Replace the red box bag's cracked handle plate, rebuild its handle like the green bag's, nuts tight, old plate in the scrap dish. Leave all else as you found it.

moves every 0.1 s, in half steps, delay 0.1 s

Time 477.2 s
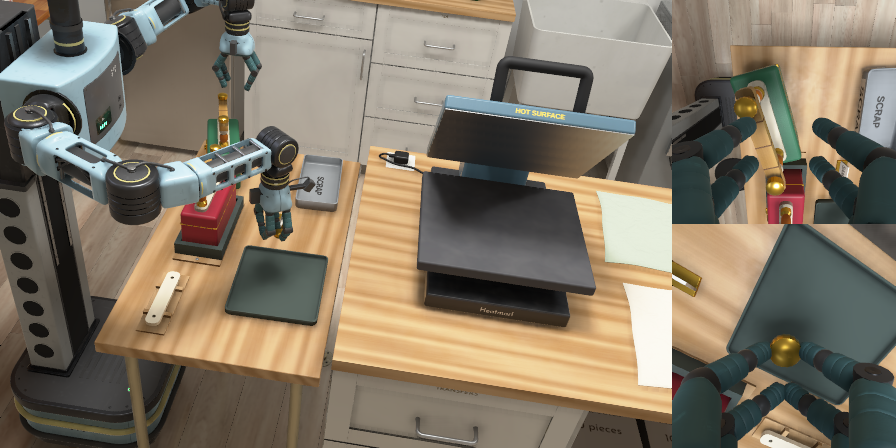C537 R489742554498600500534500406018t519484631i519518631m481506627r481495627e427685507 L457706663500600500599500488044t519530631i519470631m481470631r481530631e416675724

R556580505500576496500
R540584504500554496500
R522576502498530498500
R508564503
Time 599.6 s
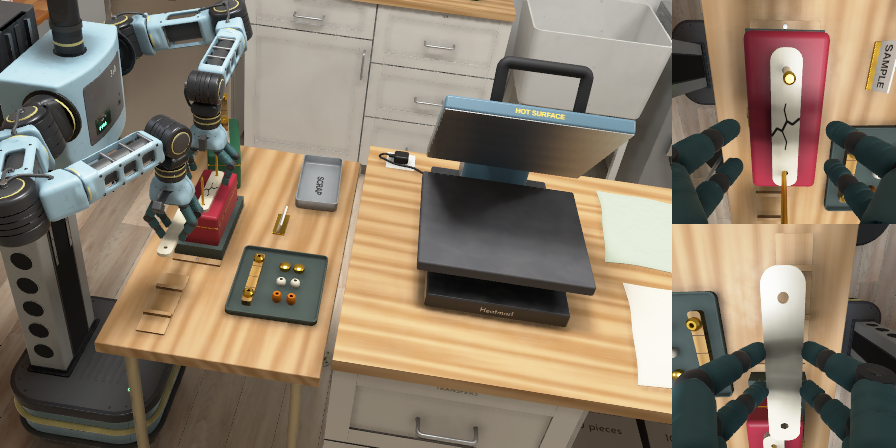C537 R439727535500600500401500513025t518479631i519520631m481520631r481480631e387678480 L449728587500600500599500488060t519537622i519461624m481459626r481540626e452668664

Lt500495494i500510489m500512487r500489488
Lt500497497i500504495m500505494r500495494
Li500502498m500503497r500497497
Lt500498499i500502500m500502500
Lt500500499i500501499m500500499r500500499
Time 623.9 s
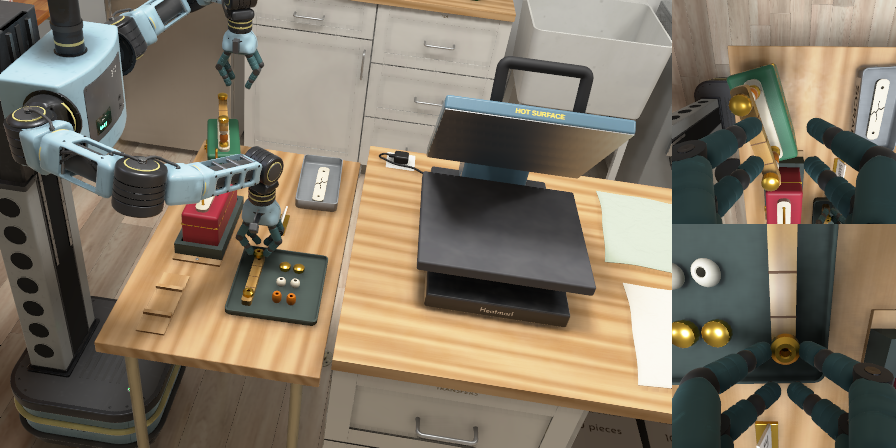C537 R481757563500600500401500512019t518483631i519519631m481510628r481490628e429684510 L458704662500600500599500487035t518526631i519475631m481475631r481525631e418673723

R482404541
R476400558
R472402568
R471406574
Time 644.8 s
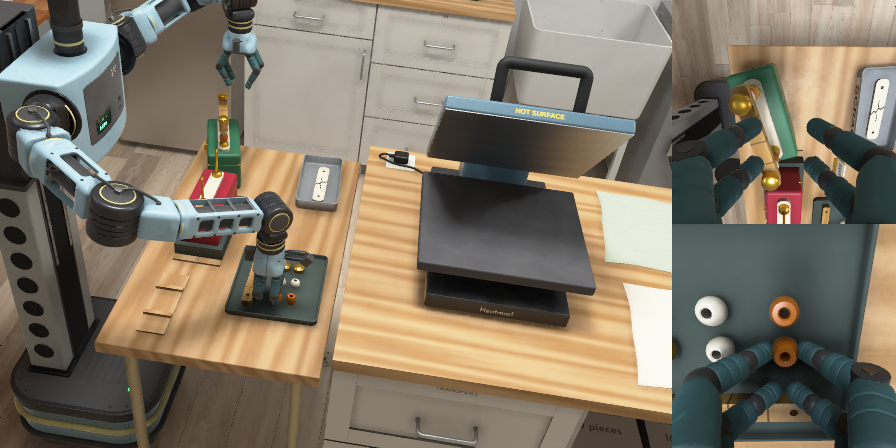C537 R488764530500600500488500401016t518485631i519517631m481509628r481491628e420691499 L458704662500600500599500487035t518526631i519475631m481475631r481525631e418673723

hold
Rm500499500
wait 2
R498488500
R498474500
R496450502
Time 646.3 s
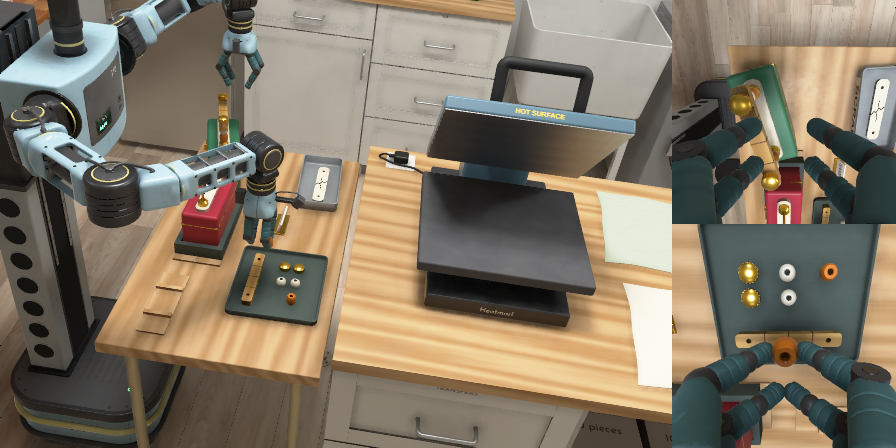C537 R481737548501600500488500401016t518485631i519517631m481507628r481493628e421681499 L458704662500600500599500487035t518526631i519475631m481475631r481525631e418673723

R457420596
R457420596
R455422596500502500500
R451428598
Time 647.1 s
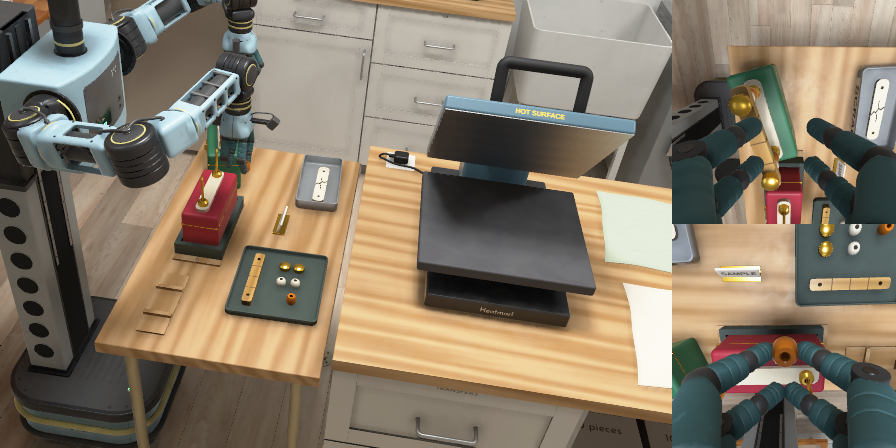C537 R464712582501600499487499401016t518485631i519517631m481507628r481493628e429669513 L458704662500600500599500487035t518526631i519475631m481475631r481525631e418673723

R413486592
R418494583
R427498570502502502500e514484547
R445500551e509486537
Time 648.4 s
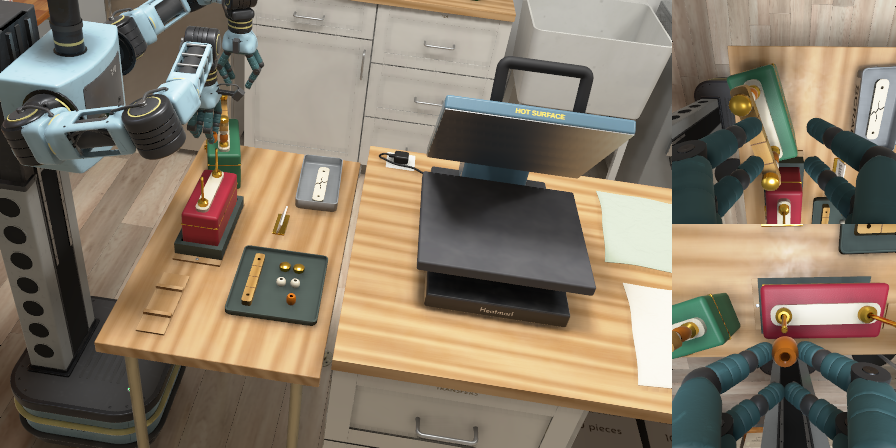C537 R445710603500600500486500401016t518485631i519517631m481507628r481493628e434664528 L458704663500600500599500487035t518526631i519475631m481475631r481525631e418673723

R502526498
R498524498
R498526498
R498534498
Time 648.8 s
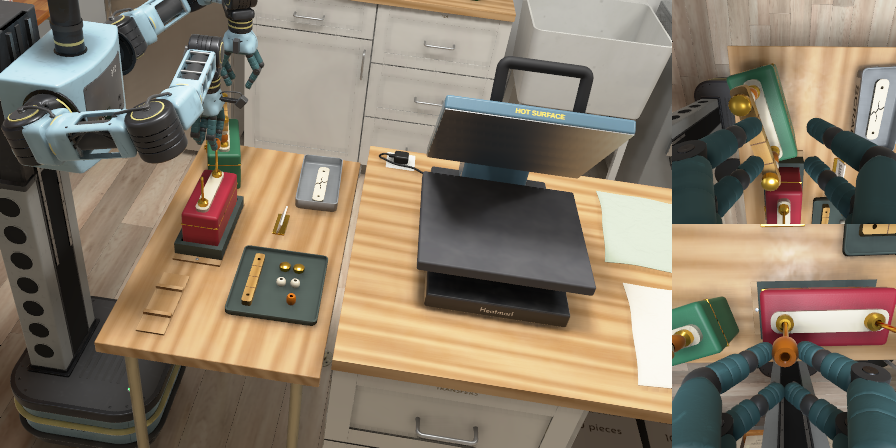C537 R446715604500600500486500401016t518485631i519517631m481507628r481493628e434666528 L459704663500600500599500487035t518526631i519475631m481475631r481525631e418673723

R498544498
R498552498
R496554498
R498550498
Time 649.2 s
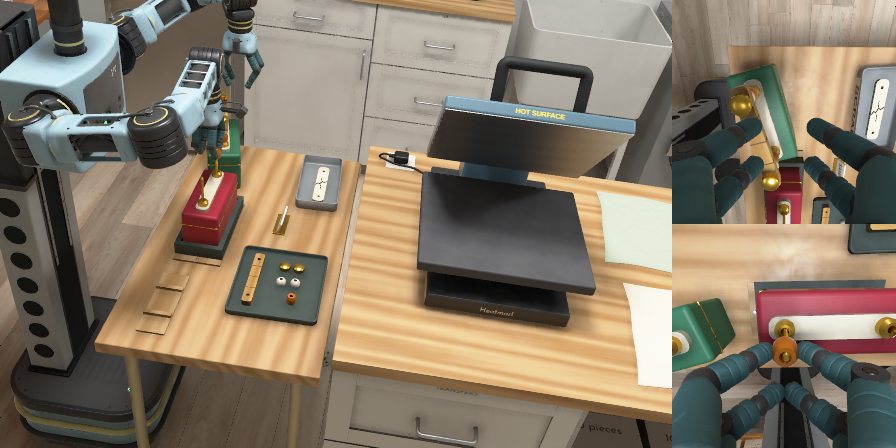C537 R447723603500600500486500401016t518485631i519517631m481507628r481493628e435669528 L459704663500600500599500487035t518526631i519475631m481475631r481525631e418673723

R498540498
R498528500
hold
R496506498
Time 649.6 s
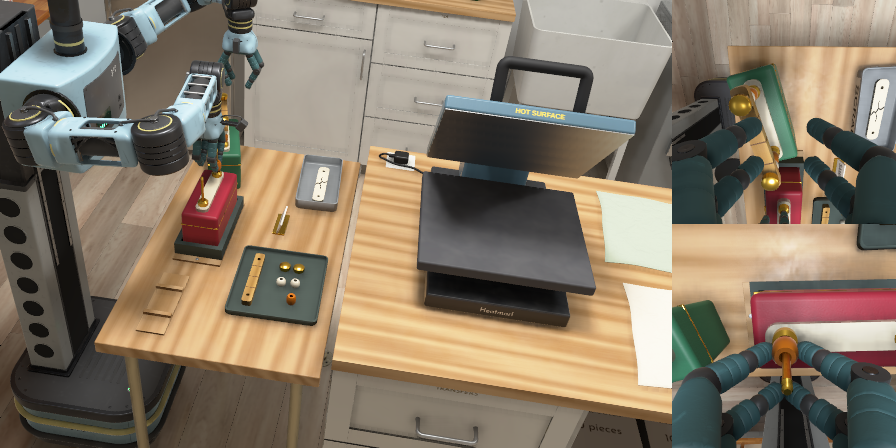C537 R447730603500600500486500401016t518485631i519517631m481507628r481493628e436672528 L458704663500600500599500487035t518526631i519475631m481475631r481525631e418673723

hold
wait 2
Rt500504499i500494498r500501500
Rt500499500i500499500m500501500r500501500
Rt500498500i500502500m500502500r500498500
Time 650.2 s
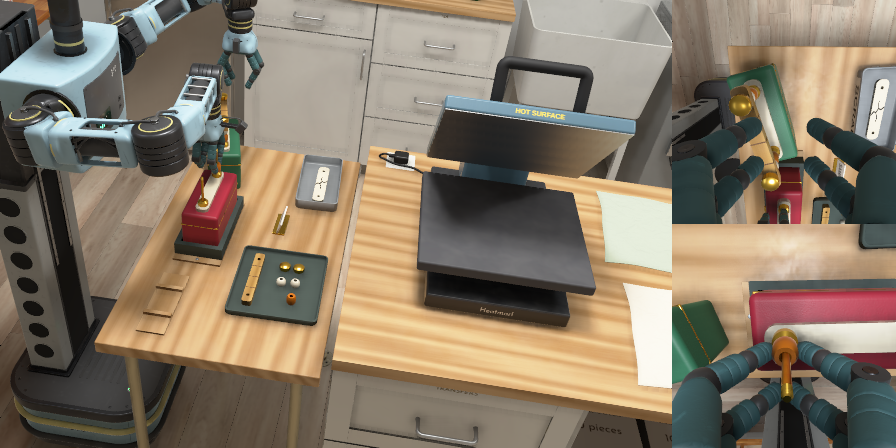C537 R446731603500600500486500401016t518485631i519517631m481507628r481493628e436673528 L458704663500600500599500487035t518526631i519475631m481475631r481525631e418673723

Rt500496500i500504500m500504500r500495500
Rt500492500i500508500m500511502r500488502
Rm500512502r500487502
Ri500503500m500511502r500489502
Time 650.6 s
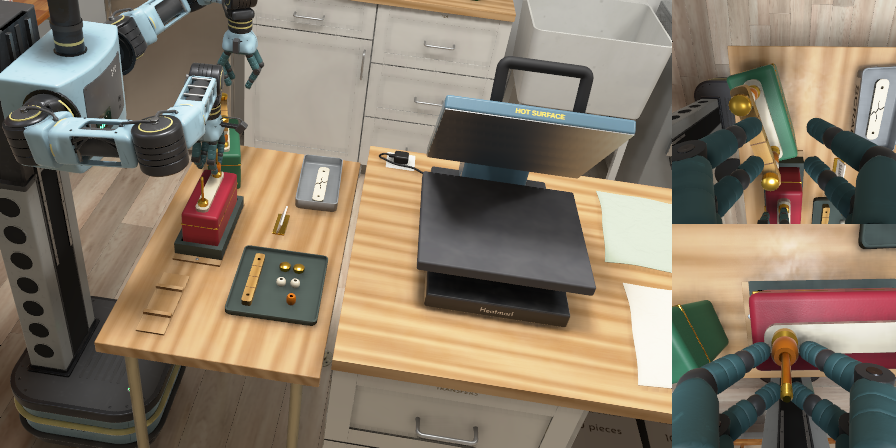C537 R446731603500600500486500401025t518480631i519521631m481512628r481488628e436673528 L458704663500600500599500487035t518526631i519475631m481475631r481525631e418673723

Rm500508502r500492502
R498494500
R498484500m500503501
R498464500
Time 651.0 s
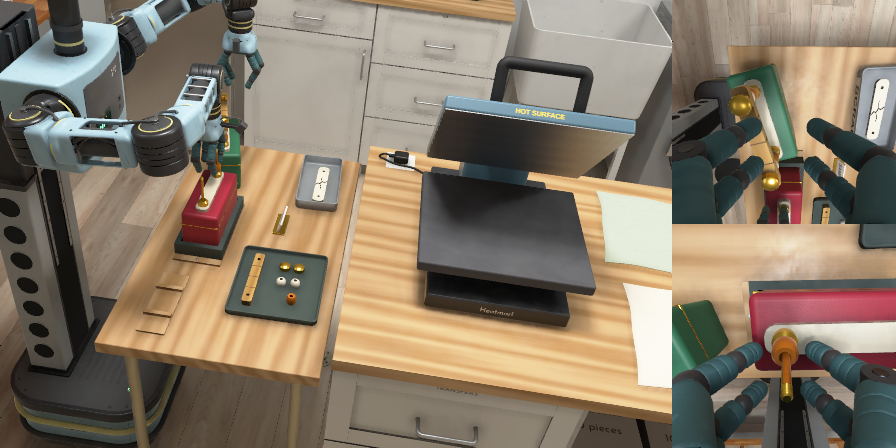C537 R446731603500600500486500401033t518476631i519525631m481523631r481477631e436673528 L458704663500600500599500487035t518526631i519475631m481475631r481525631e418673723

R498440498r500499500
R498422498
R498410498
R505420492
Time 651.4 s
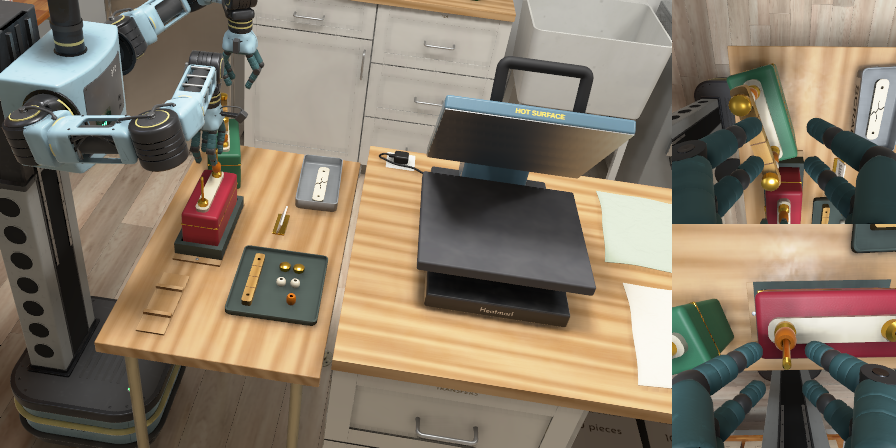C537 R446724604500600500486500401033t518475631i519525631m481524631r481476631e435669528 L459704663500600500599500487035t518526631i519475631m481475631r481525631e418673723

R518440482
R537464467
R559482449
R574498435500498500500
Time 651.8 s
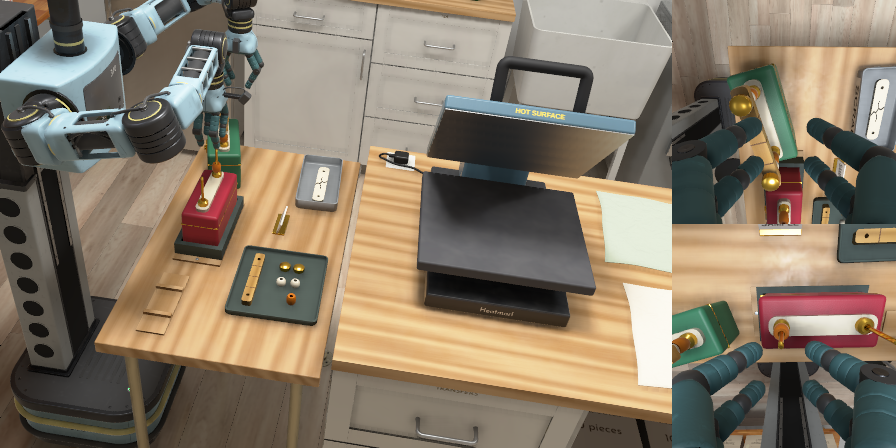C537 R448711602500600500486500401033t518475631i519525631m481524631r481476631e434665527 L458704663500600500599500487035t518526631i519475631m481475631r481525631e418673723

R584512421
R580528413
R571542406
R561552403e481526448
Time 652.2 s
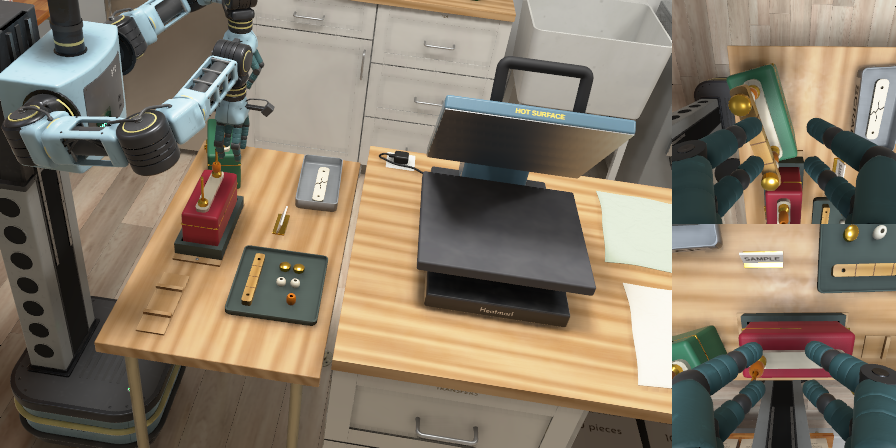C537 R462711591499600500487500401033t518475631i519525631m481524631r481476631e432668520 L459704662500600500599500487035t518526631i519475631m481475631r481525631e418673723

R554560401
R549566402
R547568402
R547568404
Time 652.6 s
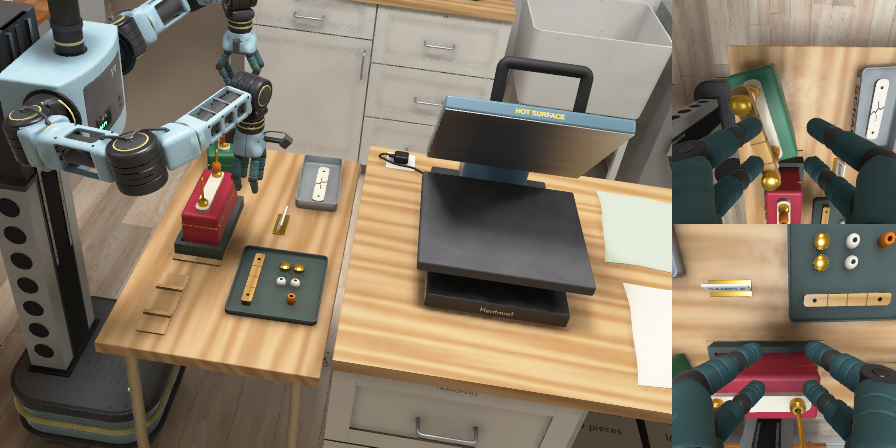C537 R473721574499600500487500401033t518475631i519525631m481524631r481476631e429673511 L458704662500600500599500487035t518526631i519475631m481475631r481525631e418673723

R547568404
R547568404498498498500
R547568402
R547566404
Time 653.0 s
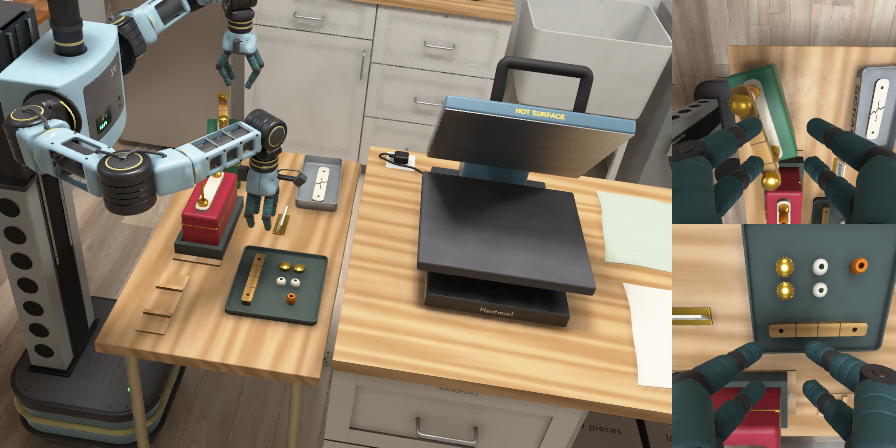C537 R482733558499600500487500401033t518475631i519525631m481524631r481476631e425679505 L458704662500600500599500487035t518526631i519475631m481475631r481525631e418673723

R547566404
R545562410
R540556419
R532544437
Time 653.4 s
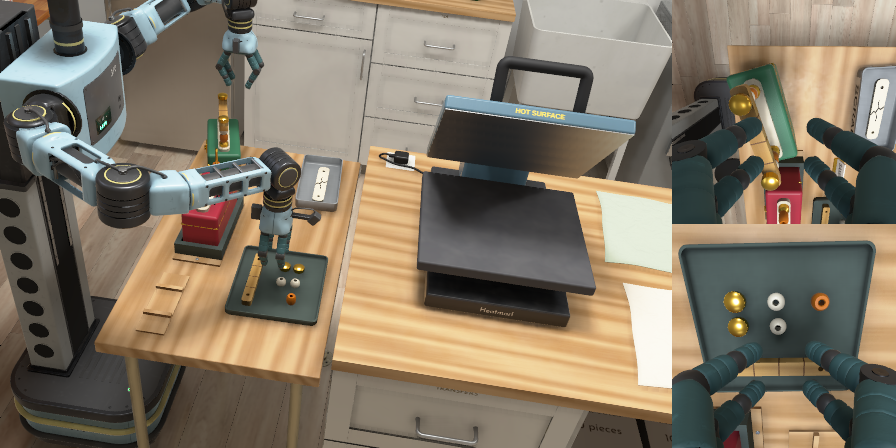C537 R490745541499600500488500401033t518475631i519525631m481524631r481476631e424684503 L458704662500600500599500487035t518526631i519475631m481475631r481525631e418673723

R522532454
R513518473
hold
hold
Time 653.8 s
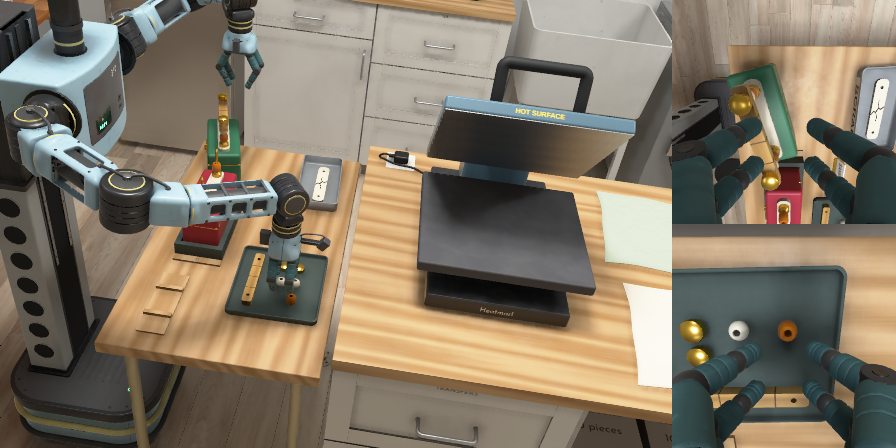C537 R496753530500600500488500401033t518475631i519525631m481524631r481476631e425687504 L459704662500600500599500487035t518526631i519475631m481475631r481525631e418673723

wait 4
R498498502
hold
hold
hold
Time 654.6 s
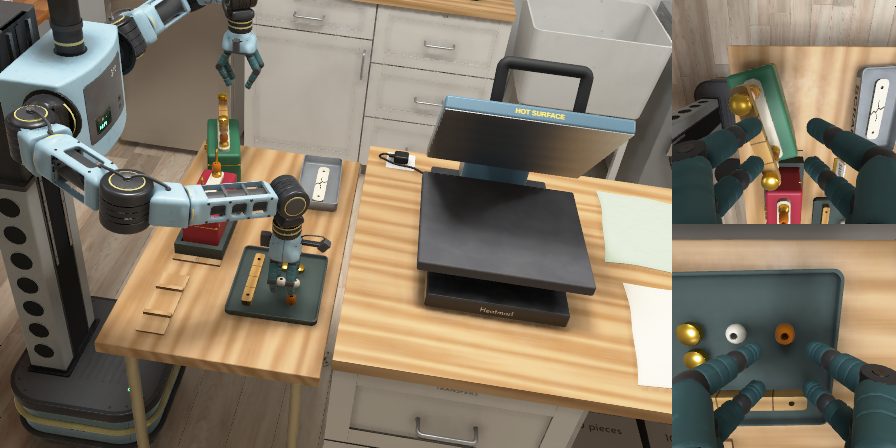C537 R496753529500600500488500401033t518475631i519525631m481524631r481476631e425688504 L458704662500600500599500487035t518526631i519475631m481475631r481525631e418673723

R498506500
R498514500
R496528498
R496538498
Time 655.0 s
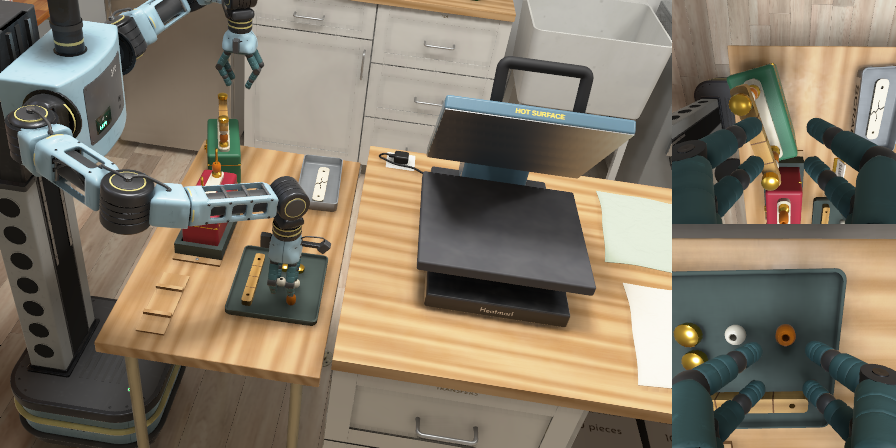C537 R496754529500600500488500401033t518475631i519525631m481524631r481476631e425688504 L458704662500600500599500487035t518526631i519475631m481475631r481525631e418673723

R496542498
R496540500
R498532500
R498524500
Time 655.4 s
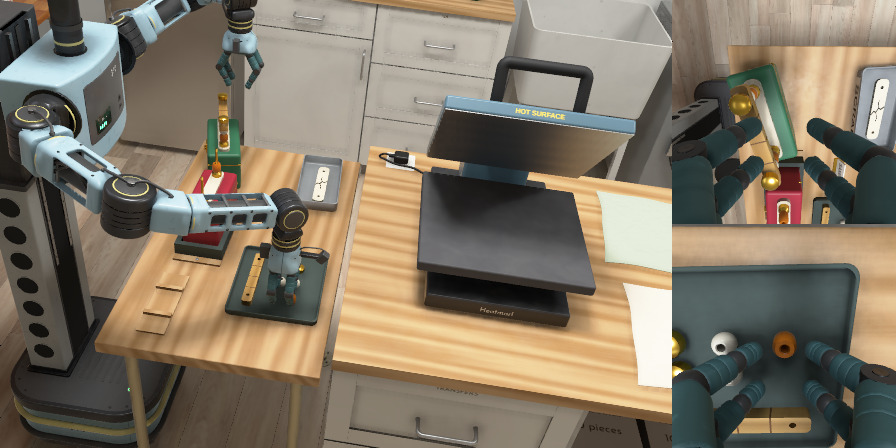C537 R496762529500600500488500401033t518475631i519525631m481524631r481476631e425691505 L458704662500600500599500487035t518526631i519475631m481475631r481525631e418673723

hold
hold
hold
Rt500506500i500494500m500494500r500506500
Rt500502500i500498500m500498500r500502500
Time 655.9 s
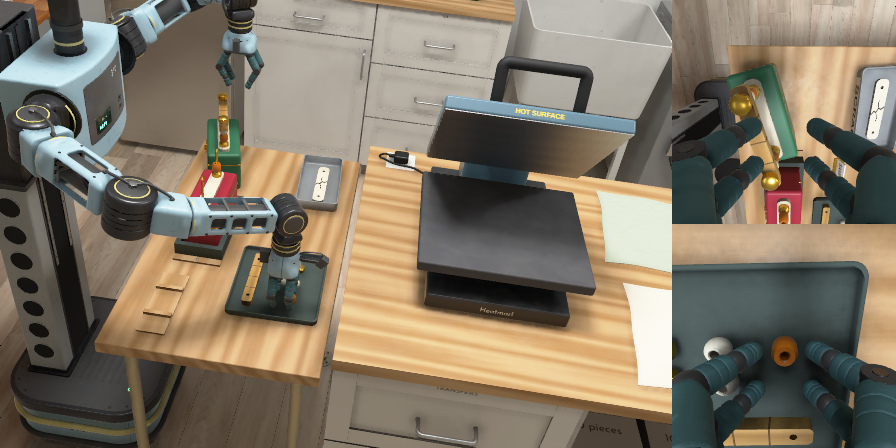C537 R496764529500600500488500401033t518475631i519525631m481524631r481476631e425692505 L458704662500600500599500487035t518526631i519475631m481475631r481525631e418673723

Rt500504499i500492498m500493498r500507498
Rt500505500i500495500m500495500r500505500
Rt500504500
Rt500503501i500497501r500503501
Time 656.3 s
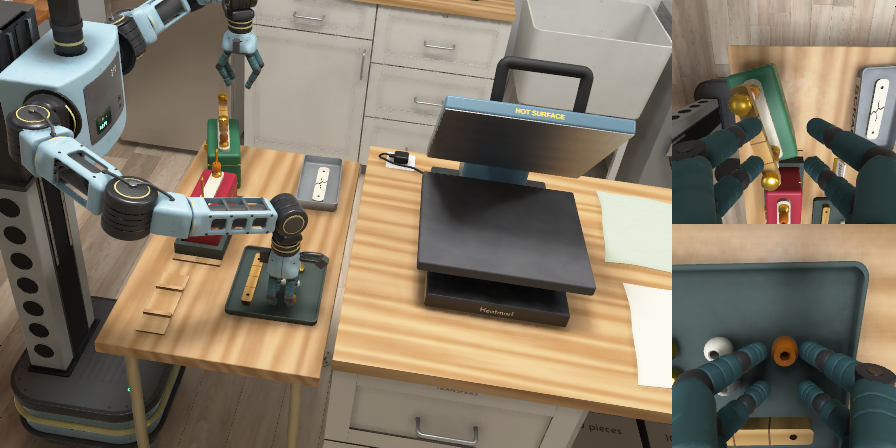C537 R496764529500600500488500401024t518479630i519520631m481519630r481480630e425692505 L458704662500600500599500487035t518526631i519475631m481475631r481525631e418673723

Rt501500500i500499500m500501500r500499500
Rt500503499i500494498m500496499r500504499
Rt500506498i500490496m500491497r500509497
Rt500507497i500489495m500490496r500510496
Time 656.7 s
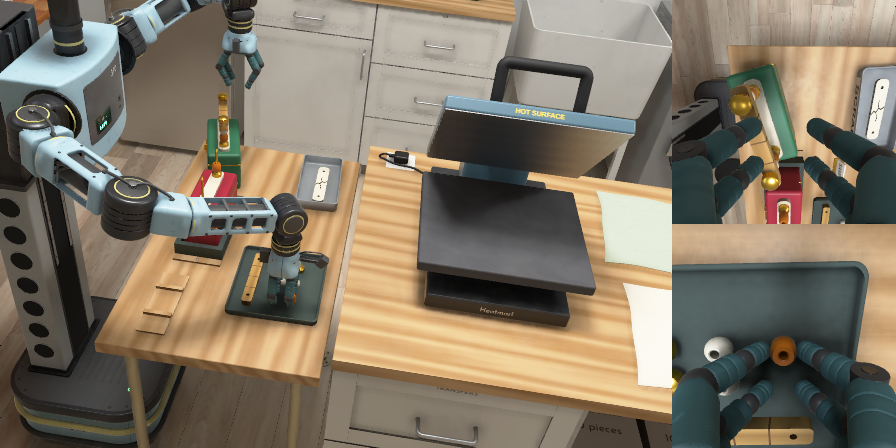C537 R496764529500600500488500401019t519482631i519517631m481517631r481483631e425692505 L458704662500600500599500487035t518526631i519475631m481475631r481525631e418673723

Rt500508497i500489496m500491497r500509497
Rr500505498
Rm500498500
Rt500507498
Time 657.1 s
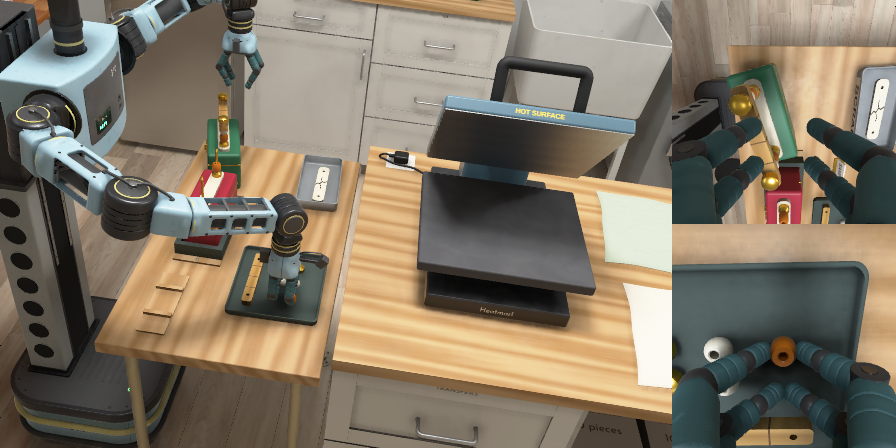C537 R496764529500600500488500401016t518484630i519516630m481507627r481493628e425692505 L458704662500600500599500487035t518526631i519475631m481475631r481525631e418673723

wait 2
R498490500
R496476500
R496450502
R491428505
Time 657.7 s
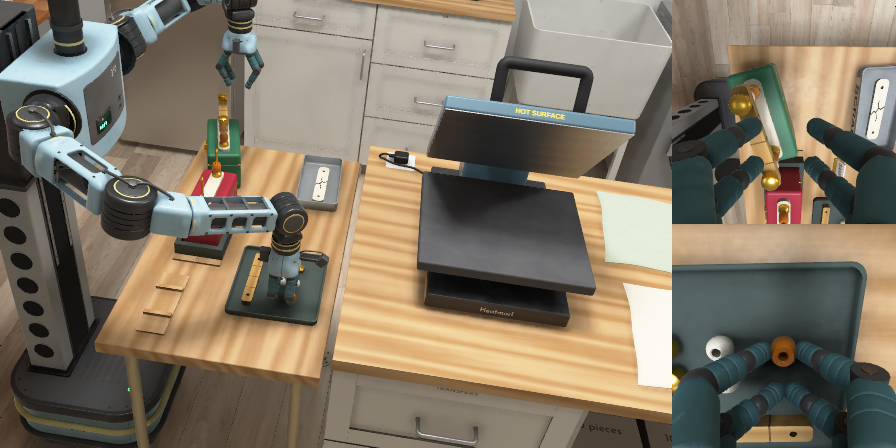C537 R496762529500600500488500401016t518484630i519516630m481507628r481493628e425692505 L459704662500600500599500487035t518526631i519475631m481475631r481525631e418673723

R474414518
R457410532e482458474
R440410545e476454474
R429412556502500502500e476458476
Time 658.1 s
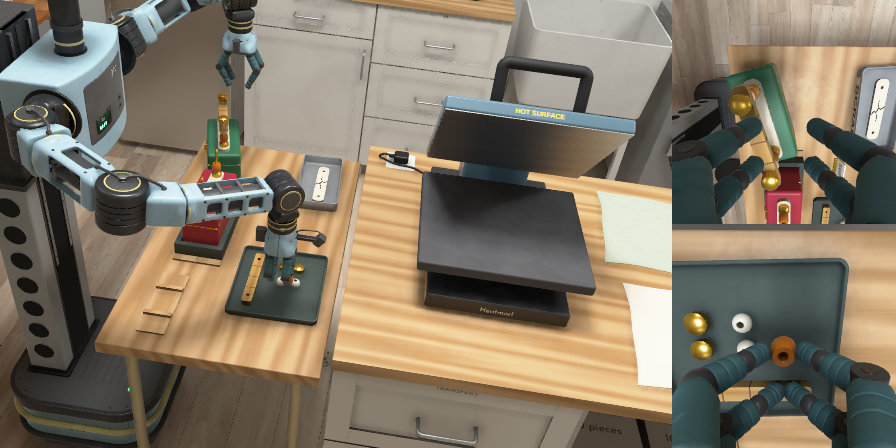C537 R494751531501600500488500401016t518484630i519516630m481507628r481493628e423686501 L459704662500600500599500487035t518526631i519475631m481475631r481525631e418673723

R422416559
R420416561
R420416561
R420416561
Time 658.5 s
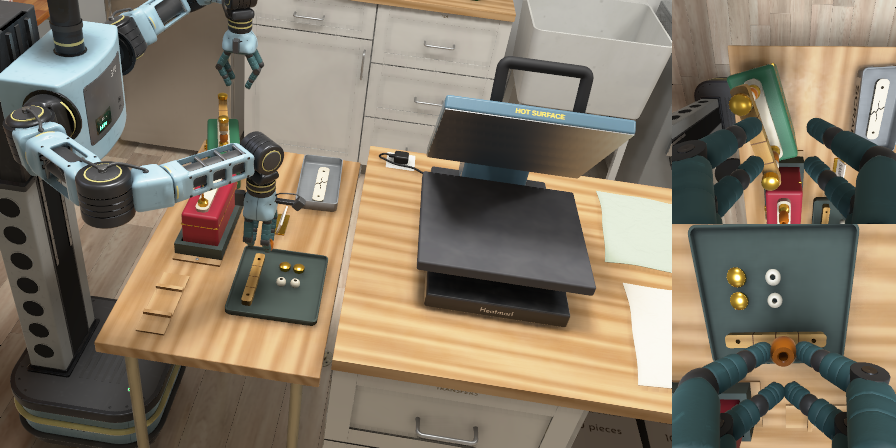C537 R481734542501600500488500401016t518484630i519516630m481507628r481493628e418679497 L458704662500600500599500487035t518526631i519475631m481475631r481525631e418673723

R420416561
R420416561500502502500
R420418563
R418422565
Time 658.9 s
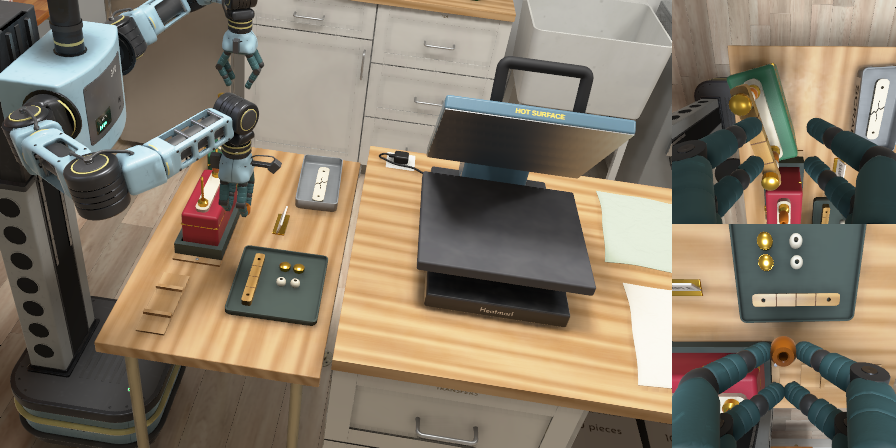C537 R469721551501600500488500401016t518484630i519516630m481507628r481493628e416673496 L458704662500600500599500487035t518526631i519475631m481475631r481525631e418673723

R411440568
R407460572
R409486570e512476519
R420502561
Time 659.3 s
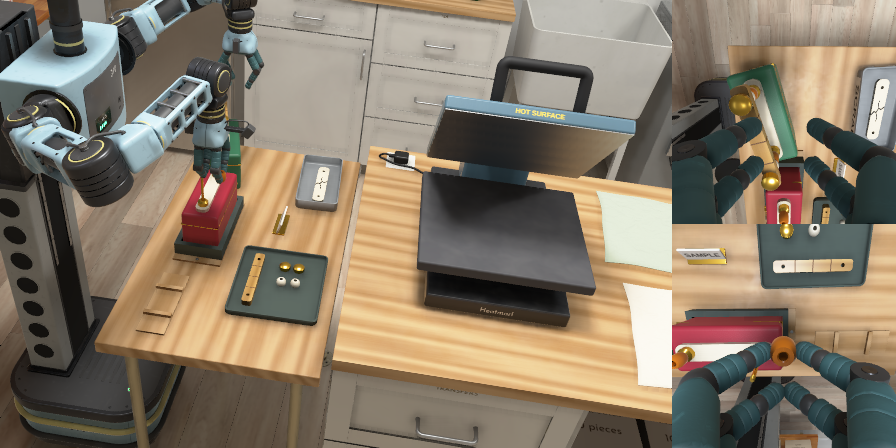C537 R453708564501600500487500401016t518484630i519516630m481507628r481493628e417668498 L458704662500600500599500487035t518526631i519475631m481475631r481525631e418673723

R440510545
R459510530
R476506516
hold
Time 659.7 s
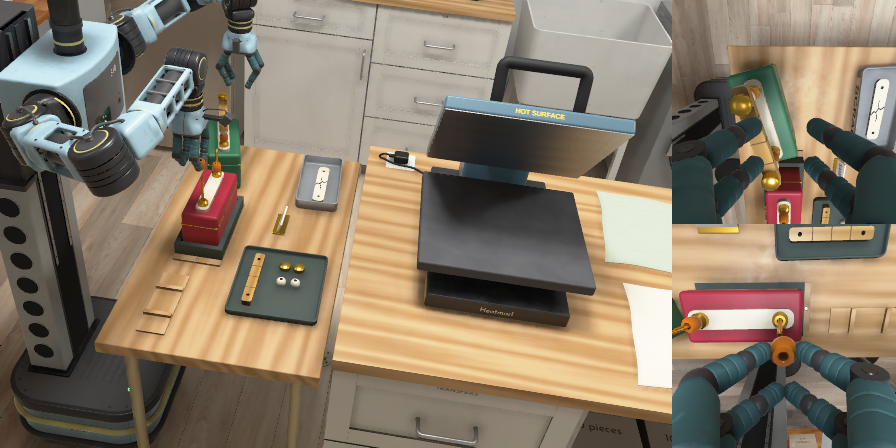C537 R442709573501600499487500401016t518484630i519516630m481507628r481493628e419665501 L458704662500600500599500487035t518526631i519475631m481475631r481525631e418673723

hold
hold
hold
R504506498
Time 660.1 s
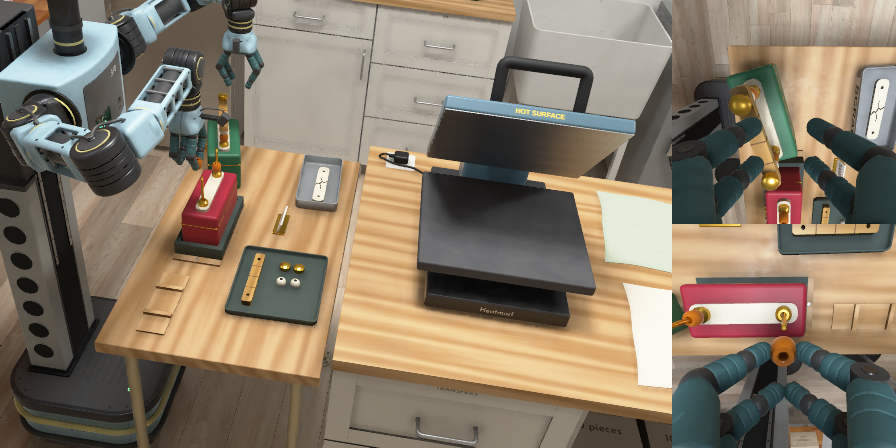C537 R440710574500600500487500401016t518484630i519516630m481507628r481493628e419665501 L458704662500600500599500487035t518526631i519475631m481475631r481525631e418673723

R508514497
R510522497
R508526497
R504526498
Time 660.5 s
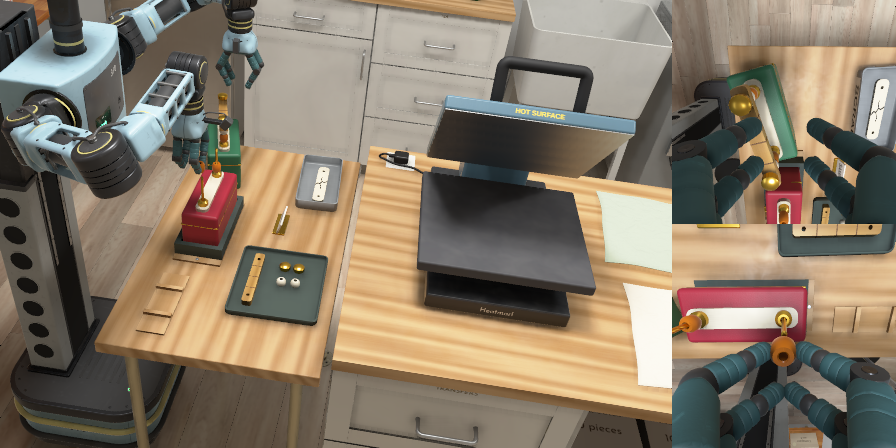C537 R442712573500600500487500401016t518484630i519516630m481507628r481493628e419667501 L458704662500600500599500487035t518526631i519475631m481475631r481525631e418673723

R500524498
R498528500i501489496m500498499
R496534500
R498544500
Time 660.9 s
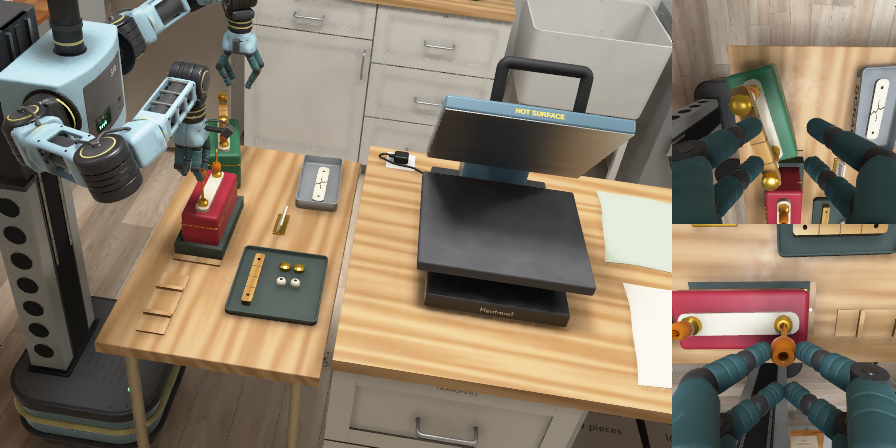C537 R443717573500600500487500401016t518484630i519516630m481507628r481493628e420669501 L458704662500600500599500487035t518526631i519475631m481475631r481525631e418673723

R498552500i501489496
R498554500i501489496
R496550500i501489496
R496540498i501489496
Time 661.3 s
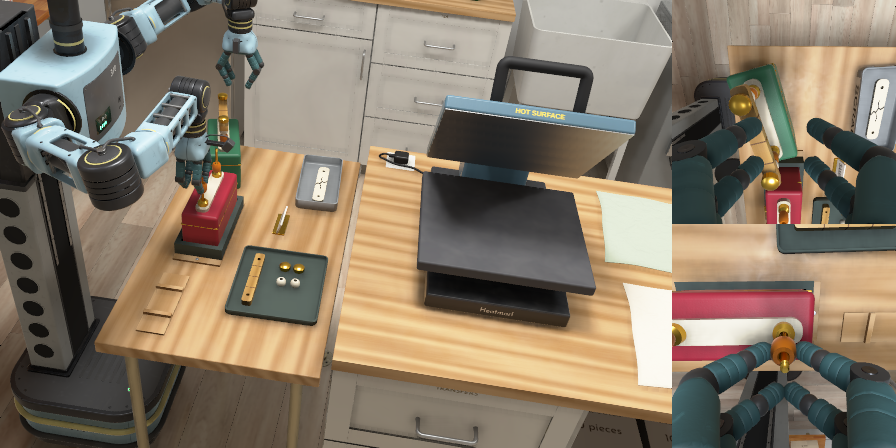C537 R443726573500600500487500401016t518484630i519516630m481507628r481493628e421672500 L459704662500600500599500487035t518526631i519475631m481475631r481525631e418673723

R496528500i501489496
R498516500i501489496
R498506500i501489496
Ri501489496
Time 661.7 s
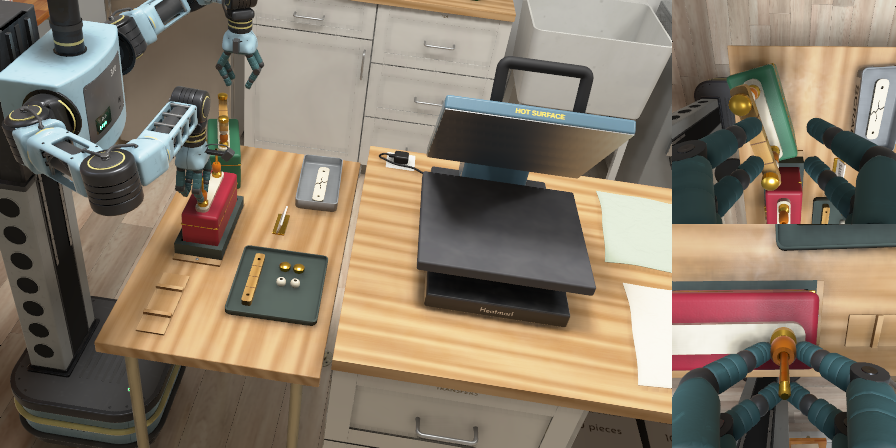C537 R442731573500600500487500401016t518484630i519516630m481507628r481493628e421675500 L458704662500600500599500487035t518526631i519475631m481475631r481525631e418673723

Ri501489496
Ri501489496
Ri502489496
Rt500504499i501494498m500499500r500501500
Rt500501500i500501500m500501500r500501500
Rt500498500i500502500m500502500r500498500
Rt500496500i500504500m500504500r500496500
Rt500492500i500507500m500511501r500489501
Rm500513502r500487502
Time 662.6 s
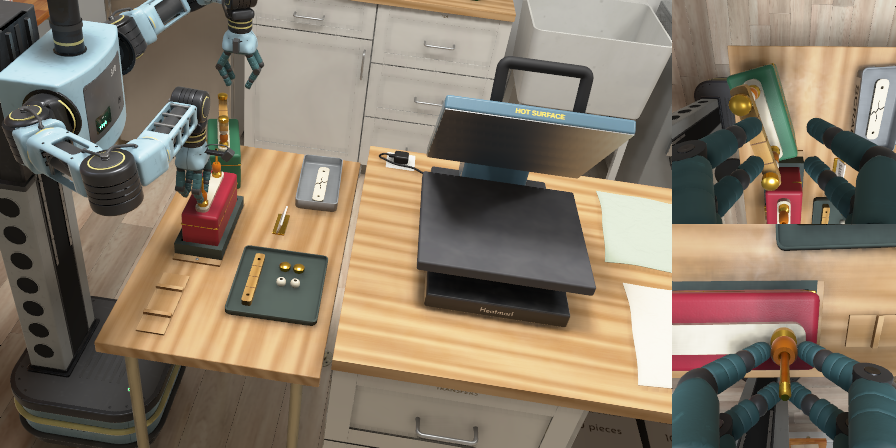C537 R442731573500600500487500401021t518482631i519519631m481509628r481491628e421675500 L458704662500600500599500487035t518526631i519475631m481475631r481525631e418673723

Rt500496500i500504500m500512502r500488502
Rm500508502r500492502
R498494500
R498482498m500503501r500497501
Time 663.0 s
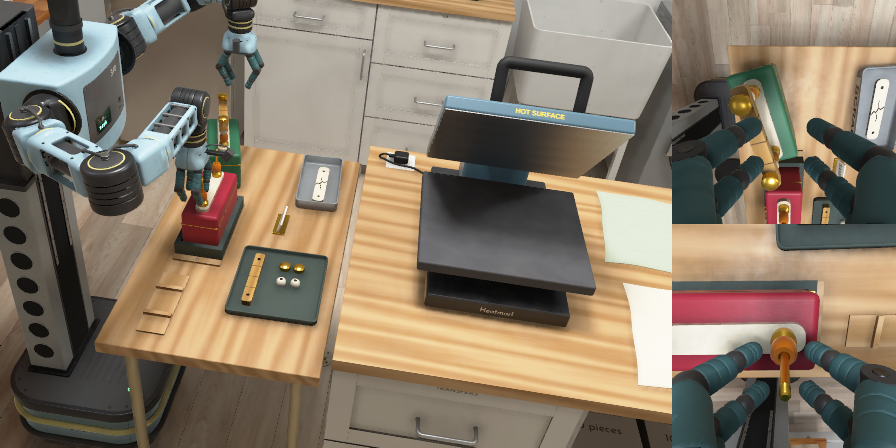C537 R442731573500600500487500401032t518475631i519524631m481522630r481479630e421675500 L458704662500600500599500487035t518526631i519475631m481475631r481525631e418673723

R498460498e496476502
R498434498
R498414500
R500408500
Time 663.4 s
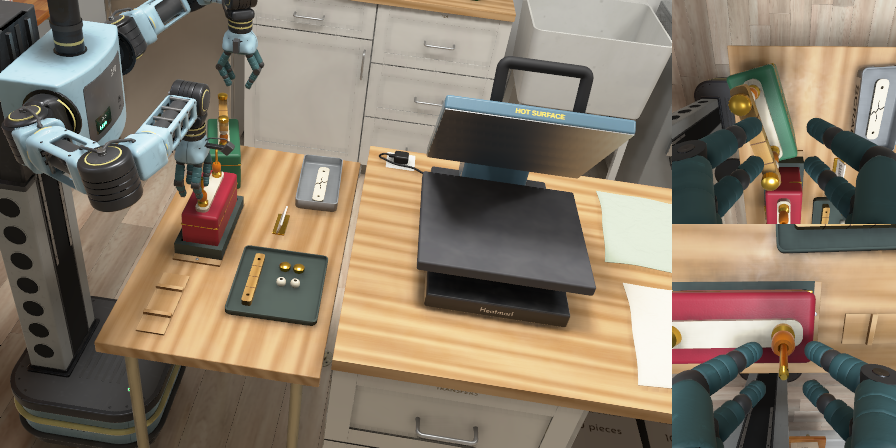C537 R443725573500600500487500401033t518475631i519524631m481524631r481476631e420672500 L459704662500600500599500487035t518526631i519475631m481475631r481525631e418673723

R513422495
R533446491
R562472484
R589492476
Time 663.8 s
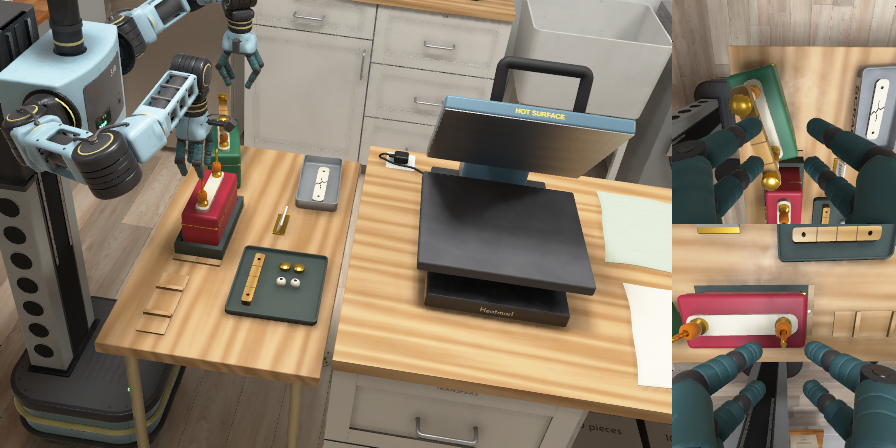C537 R445711573500600500487500401033t518475631i519524631m481524631r481476631e420667501 L458704662500600500599500487035t518526631i519475631m481475631r481525631e418673723

R604516466
R607540456
R597566447
R582586441e505538494
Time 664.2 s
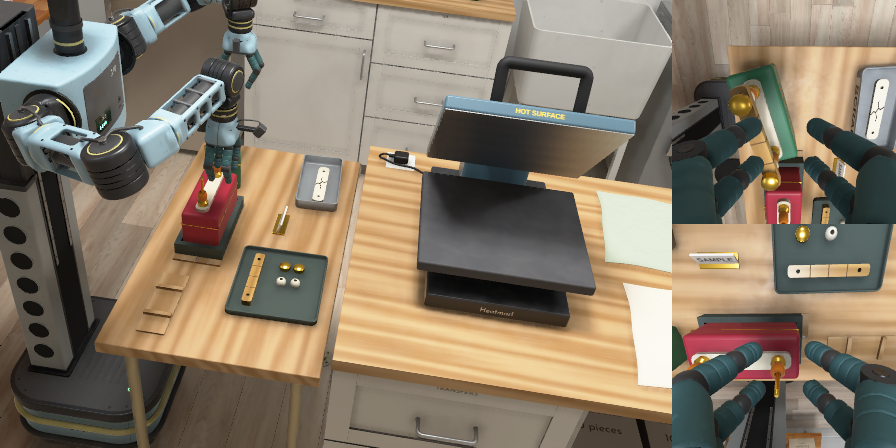C537 R459712569499600500487500401033t518475631i519524631m481524631r481476631e422669503 L459704662500600500599500487035t518526631i519475631m481475631r481525631e418673723

R568598438500498498500e499536490
R562604438e501540492
R560606435
R560606435
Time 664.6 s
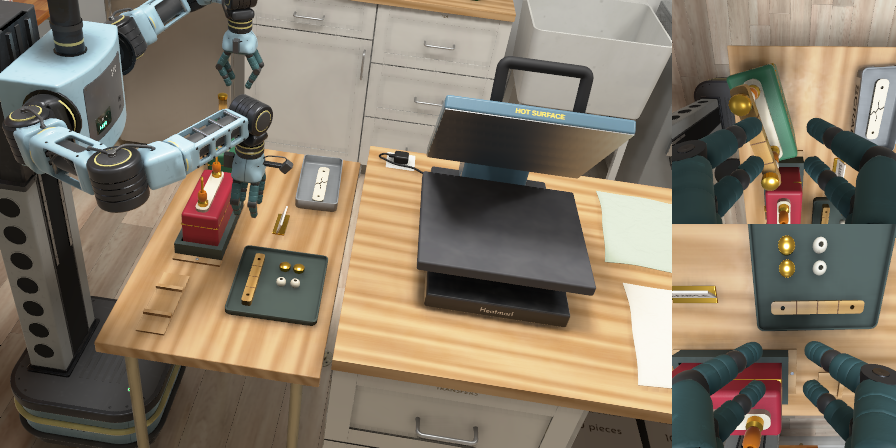C537 R475728558499600501488500401033t518475631i519524631m481524631r481476631e423676502 L458704662500600500599500487035t518526631i519475631m481475631r481525631e418673723

R556602439
R551594445
R540576456
R527556468
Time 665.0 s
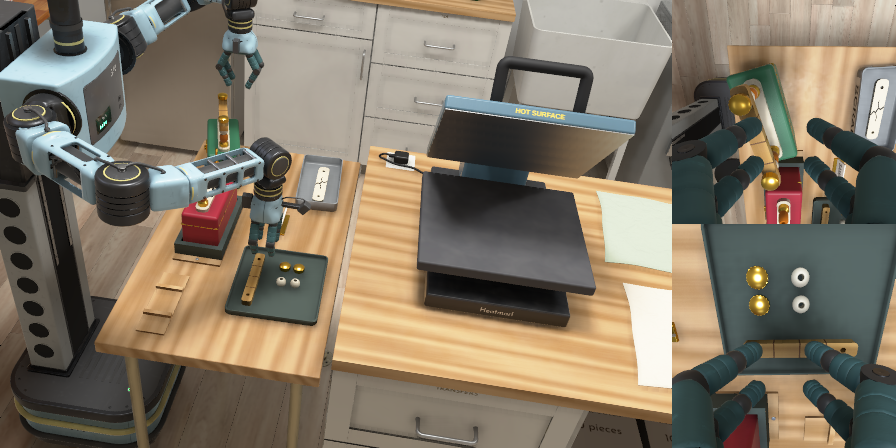C537 R486746548498600501488501401033t518475631i519524631m481524631r481476631e424683503 L459704662500600500599500487035t518526631i519475631m481475631r481525631e418672723

R516534481
hold
hold
hold
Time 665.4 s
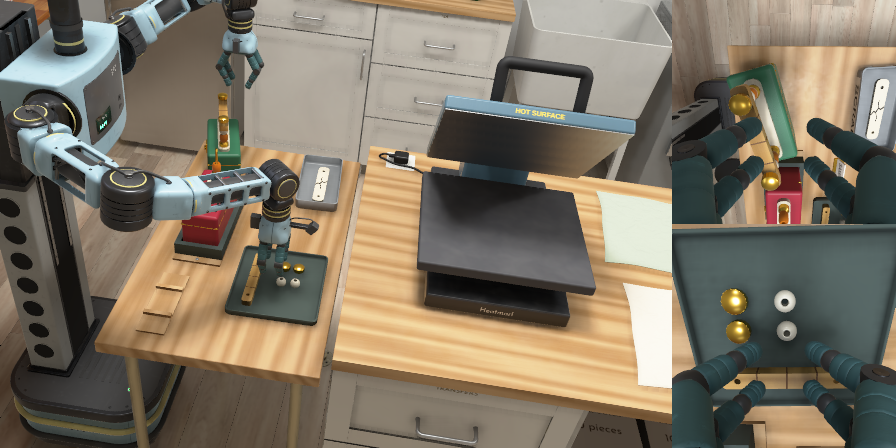C537 R490753543499600501488500401033t518475631i519524631m481524631r481476631e425687504 L458704662500600500599500487035t518526631i519475631m481475631r481525631e418672723

hold
hold
R498510498
R498524496
R498540496
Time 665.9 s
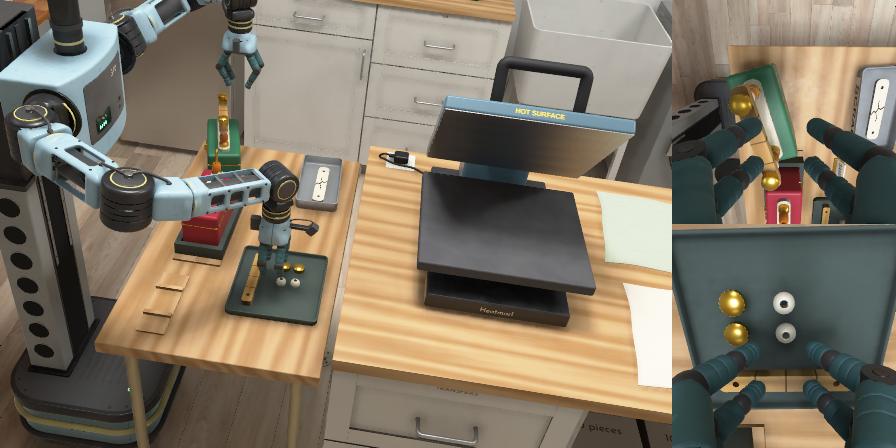C537 R490754543500600500488500401033t518475631i519524631m481524631r481476631e425687504 L458704662500600500599500487035t518526631i519475631m481475631r481525631e418672723

R498548496
R498546498
R496538498
R496522500
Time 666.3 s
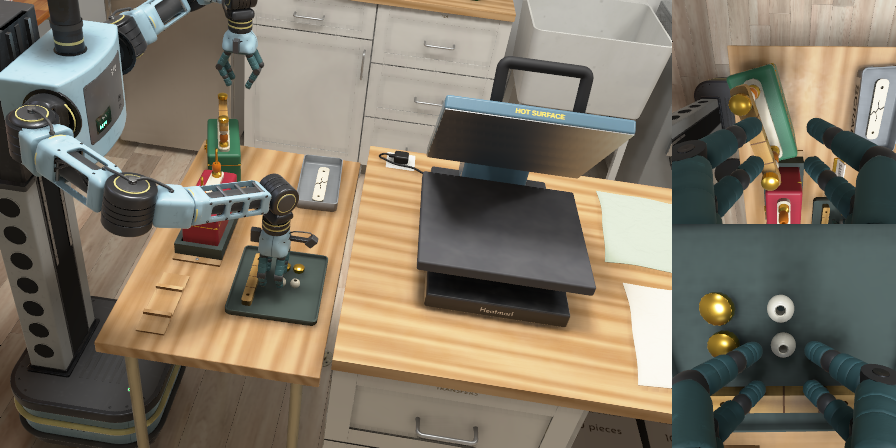C537 R490762543499600500488500401033t518475631i519524631m481524631r481476631e425690505 L459704662500600500599500487035t518526631i519475631m481475631r481525631e418672723

hold
hold
Rt500505500i500495500m500495500r500505500
Rt500510500i500490500r500510500
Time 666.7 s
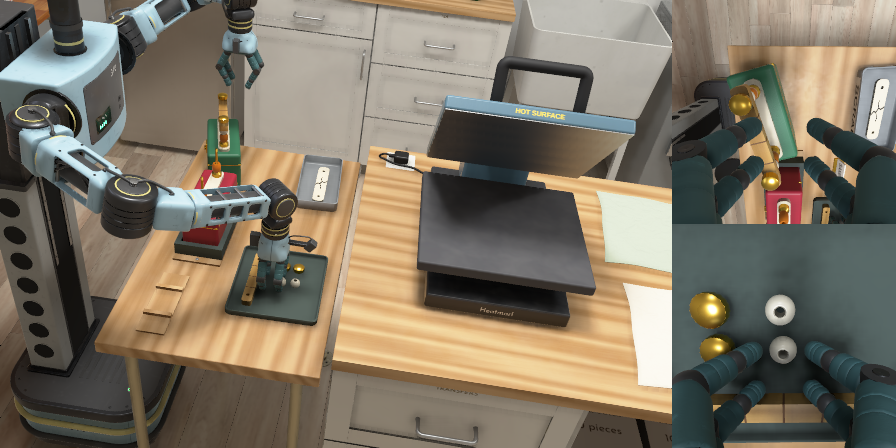C537 R490764543500600500488500401033t518475631i519524631m481524631r481476631e425691505 L458704662500600500599500487035t518526631i519475631m481475631r481525631e418672723

Ri500496500m500495500r500504500
Rt500504500i500496500m500495500r500505500
Rt500499500i500501500m500495500r500503500
Rt500501500i500498500m500499500r500502500
